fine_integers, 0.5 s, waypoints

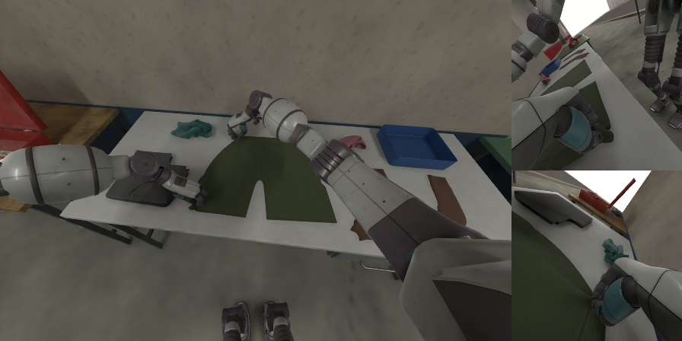R 861 18 821, 0 0 -100, 28 96 0, 0, tips 23 55 149, 29 75 154, 6 70 153. L 492 215 821, 1 -1 -100, 14 99 -1, 0, tips 21 -51 152, 28 -70 154, 5 -66 154. Base. Head -6 54. Camera 156 -8 1484, 58 -6 -81, -10 -100 0
86075,1810,82096,-4499,-31090,2,0,2312,5487,14852,2885,7497,15434,584,6986,15262,49191,21542,82097,2260,31260,-90,0,2105,-5053,15223,2765,-7025,15382,496,-6646,15415,0,0,0,-996,9508

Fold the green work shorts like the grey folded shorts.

86061,1689,82048,-4515,-31072,72,0,2610,7608,13868,2887,5082,14427,663,6080,14841,49116,21548,82452,2249,31289,-50,0,2635,-8288,13663,2875,-4824,14442,645,-5434,14804,12,-6,0,-973,9491
